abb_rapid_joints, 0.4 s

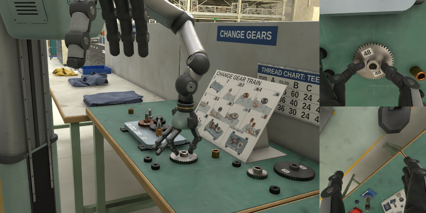R joints -5 122 11 129 -72 27 48, 375 -397 422, 0 0 -100, 0 100 0, 126, tips 0 -75 145, 23 74 147, 0 74 147, -23 74 147. L joints 58 50 -102 110 -61 -31 -2, 353 237 32, -1 0 -100, 83 56 0, 34, tips 0 27 145, 23 -102 129, 0 -25 146, -23 -103 129. Torso joints 937. Base. Camera 553 -763 450, -27 93 -25, 96 28 2
T_ROB_R: MoveAbsJ [-5.0,122.3,11.0,129.2,-71.7,27.4,48.3], vmax, fine, tool0;
T_ROB_R: g_MoveTo 126.1;
T_ROB_R: Set_thumb [0.0,-75.3,145.1];
T_ROB_R: Set_index [23.0,73.6,146.7];
T_ROB_R: Set_middle [0.0,73.6,146.7];
T_ROB_R: Set_ring [-23.0,73.6,146.7];
T_ROB_L: MoveAbsJ [57.9,50.3,-101.5,110.0,-61.0,-30.9,-2.2], vmax, fine, tool0;
T_ROB_L: g_MoveTo 33.6;
T_ROB_L: Set_thumb [0.0,26.5,144.7];
T_ROB_L: Set_index [23.0,-102.1,129.2];
T_ROB_L: Set_middle [0.0,-24.8,146.1];
T_ROB_L: Set_ring [-23.0,-102.5,129.3];
Set_torso [937.0];
Set_base [0.0,0.0,0.0];

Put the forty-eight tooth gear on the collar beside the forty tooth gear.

T_ROB_R: MoveAbsJ [-5.1,122.4,11.1,129.2,-71.6,27.5,48.3], vmax, fine, tool0;
T_ROB_L: MoveAbsJ [57.5,50.1,-101.6,109.4,-60.2,-31.1,-2.9], vmax, fine, tool0;
T_ROB_L: g_MoveTo 9.4;
T_ROB_L: Set_thumb [0.0,21.0,144.3];
T_ROB_L: Set_index [23.0,-103.1,129.2];
T_ROB_L: Set_middle [0.0,-19.2,145.6];
T_ROB_L: Set_ring [-23.0,-102.6,128.6];
Set_base [0.0,-0.1,0.0];
